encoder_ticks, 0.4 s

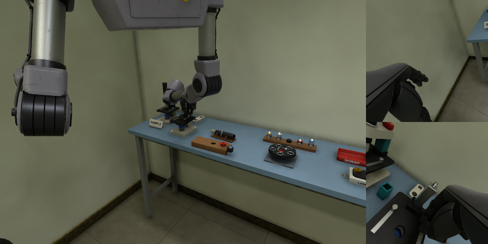R joints -7 0 81 -43 -66 86, 379 -375 118, 2 -7 -100, 33 -94 7, 0, tips 15 41 124, 21 54 125, 5 59 125, -12 43 56, -28 40 51. L joints -28 17 130 13 -64 3, 330 301 256, 0 -1 -100, -99 14 -1, 96, tips 15 12 123, 26 -105 124, 5 -106 125, -16 -106 122, -40 -102 103. Torso joints 681. Base. Camera -614 328 561, 77 -52 -37, -57 -82 -4
1966,2047,2974,1559,1298,3028,0,15,41,124,21,54,125,5,59,125,-12,43,56,-28,40,51,1730,2236,3532,2200,1324,2087,96,15,12,123,26,-105,124,5,-106,125,-16,-106,122,-40,-102,103,681,0,0,2048

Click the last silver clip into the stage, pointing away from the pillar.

1974,2051,2937,1562,1317,3052,0,19,68,110,20,41,118,5,43,117,-12,43,56,-27,39,51,1730,2236,3532,2200,1323,2087,96,15,12,123,26,-105,124,5,-106,125,-16,-106,122,-40,-102,103,681,0,0,2048
